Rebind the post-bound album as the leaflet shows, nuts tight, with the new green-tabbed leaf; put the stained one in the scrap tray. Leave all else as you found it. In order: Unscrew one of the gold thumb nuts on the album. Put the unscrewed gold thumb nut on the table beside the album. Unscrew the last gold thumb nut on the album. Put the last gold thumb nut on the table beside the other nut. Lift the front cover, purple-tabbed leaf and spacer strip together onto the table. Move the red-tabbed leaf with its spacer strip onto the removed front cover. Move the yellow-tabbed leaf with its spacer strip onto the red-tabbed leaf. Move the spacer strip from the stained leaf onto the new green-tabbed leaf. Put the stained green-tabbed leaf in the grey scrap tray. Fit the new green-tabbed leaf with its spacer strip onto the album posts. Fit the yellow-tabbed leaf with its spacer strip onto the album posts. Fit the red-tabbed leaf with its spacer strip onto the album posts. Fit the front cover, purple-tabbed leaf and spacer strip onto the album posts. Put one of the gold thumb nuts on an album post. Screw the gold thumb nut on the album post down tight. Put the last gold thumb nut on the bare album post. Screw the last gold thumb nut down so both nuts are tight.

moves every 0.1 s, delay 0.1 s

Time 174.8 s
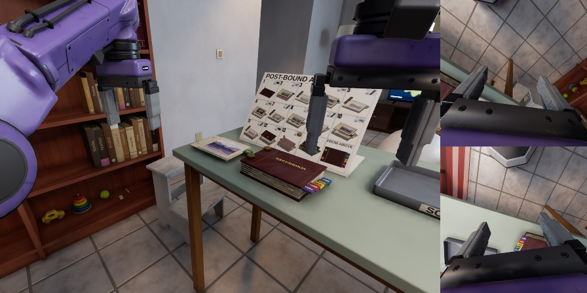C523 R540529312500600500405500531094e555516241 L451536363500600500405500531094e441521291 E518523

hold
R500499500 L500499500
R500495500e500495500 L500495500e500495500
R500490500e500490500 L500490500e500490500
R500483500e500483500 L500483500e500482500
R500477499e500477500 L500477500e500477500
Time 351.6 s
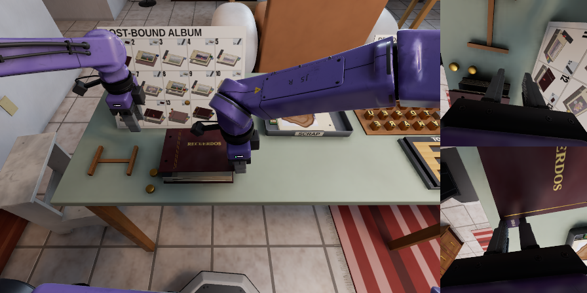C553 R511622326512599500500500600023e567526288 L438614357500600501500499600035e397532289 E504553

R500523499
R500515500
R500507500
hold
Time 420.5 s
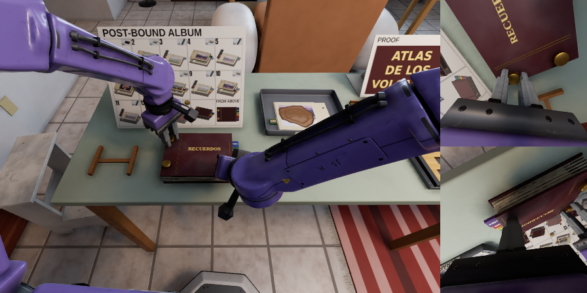C553 R501623328478576561405468505000e567518281 L461624350500600501433500425022e435517290 E504553

L500501500499579500500
L500501500499579500500e460520511
L500501500499579500500
L500501500500579500500
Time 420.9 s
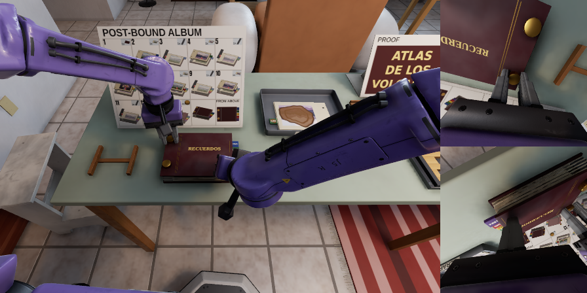C553 R501623328478576561405468505000e567518281 L461624350500600500400500497022e423522293 E504553

L500501500500578500500e465525509
L500501500500578500500
L500501500500578500500
L500501500500579500500
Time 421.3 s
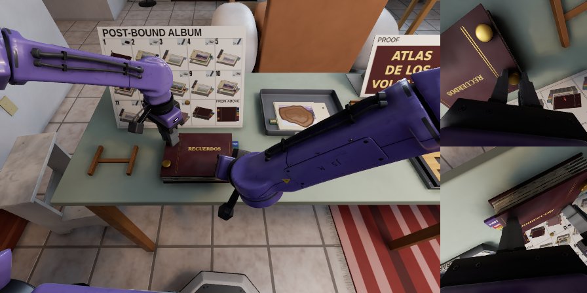C553 R501623328478576561405468505000e567518281 L461624350500600500429500571022e412529295 E504553

L500501500500579500500e475528507
L500501500500579500500
L500501500500578500500
L500501501500578500500e481527505
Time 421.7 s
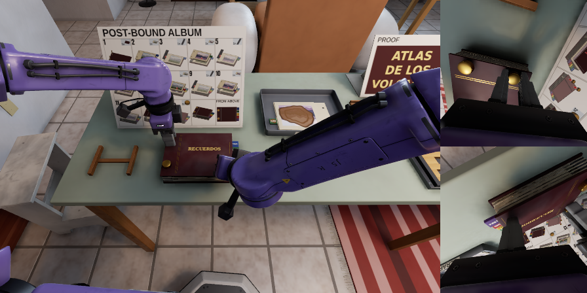C553 R501623328478576561405468505000e567518281 L461624350500600500504500600022e405536297 E504553

L500501501500578500500
L500501501500578500500
L500501501500579500500e487525504
L500501501500579500500
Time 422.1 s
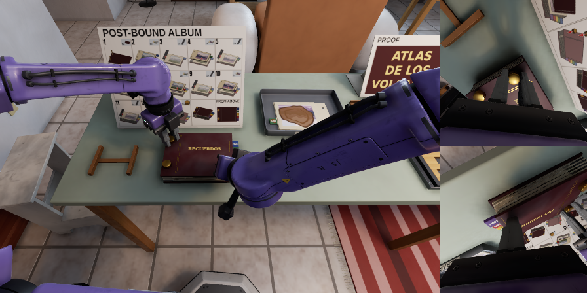C553 R501623328478576561405468505000e567518281 L461624350500600500575500566022e400544299 E504553

L500501501500579500500
L500501501500578500500e491522503
L500501501500575500500
L500500501500556500500
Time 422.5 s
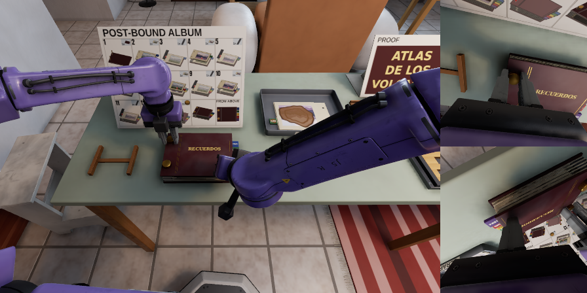C553 R501623328478576561405468505000e567518281 L461624350500600500600500491022e397550300 E504553

hold
L500500501500515500500
hold
hold
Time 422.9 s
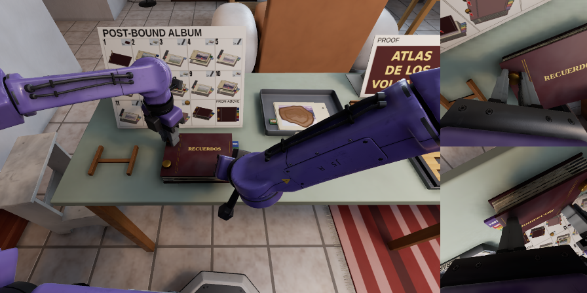C553 R501623328478576561405468505000e567518281 L461625350500600500584500446022e395554301 E504553

hold
L500500501500500500514
L500500501500500500511
hold
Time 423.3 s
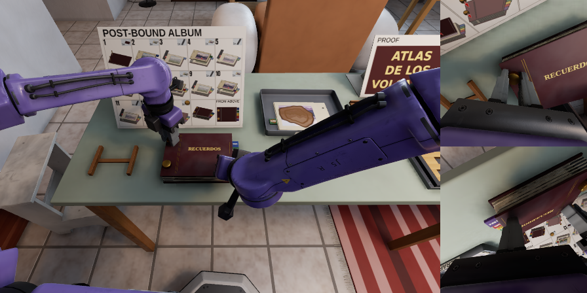C553 R501623328478576561405468505000e566518281 L461625350500600500583500444034e395554301 E504553

hold
L500501500500496500500
L500501500500477500500
L500501500500455500500e503491499
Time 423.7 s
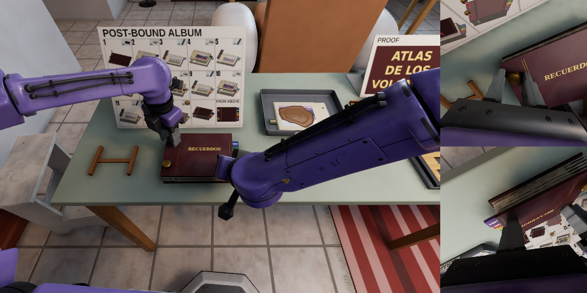C553 R501623328478576561405468505000e566518281 L461625350500600500584500446033e395554300 E504553

L500500500500437500500
L500500500500427500500
L500500501500423500500e509479497
L500500501500422500500
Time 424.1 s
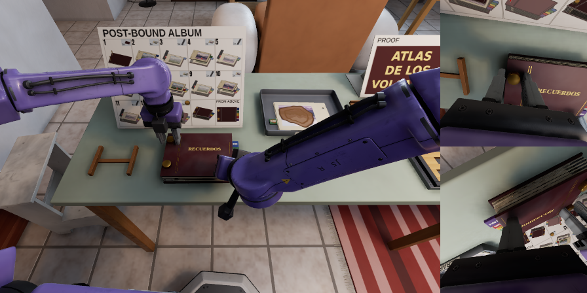C553 R501623328478576561405468505000e566518281 L461625350500600500600500504033e397551300 E504553

L500500501500421500500e511479497
L500500501500421500500
L500500500500421500500
L500500500499421500500e516476496
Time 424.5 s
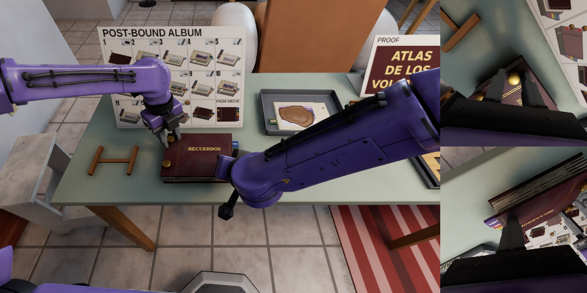C553 R501623328478576561405468505000e566518281 L461625350500600501566500576033e400544299 E504553

L500500501500421500500
L500500501500421500500
L500500501500422500500e521476494
L500500501500422500500
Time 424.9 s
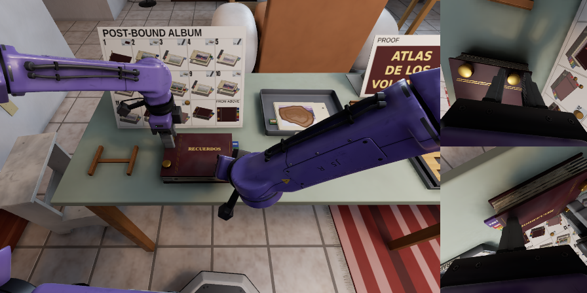C553 R501623328478576561405468505000e566518281 L461625350500600500490500599033e405536298 E504553

L500500501500422500500
L500500501500421500500e527476493
L500500501500421500500
L499500501500421499500
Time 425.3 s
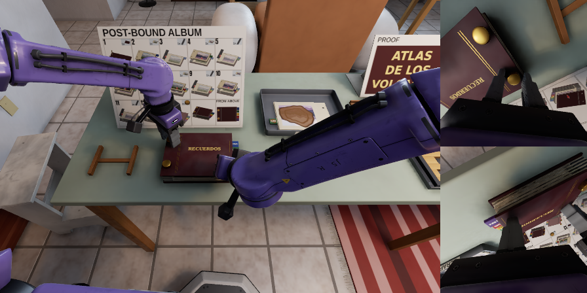C553 R501623328478576561405468505000e566518281 L461625350500600500421500561033e413529296 E504553

L499500501500421499500
L499500501500421500500e535481490
L500500501500422500500
L500500501500422500500
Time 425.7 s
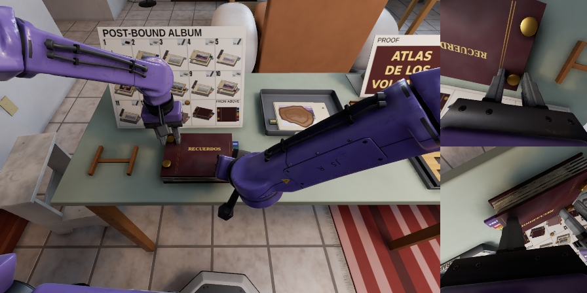C553 R501623328478576561405468505000e566518281 L461625350500600500401500483033e423522293 E504553

L500500501500422500500
L500499501500421500500e538489490
L500500501500421500500
L500500501500424500500
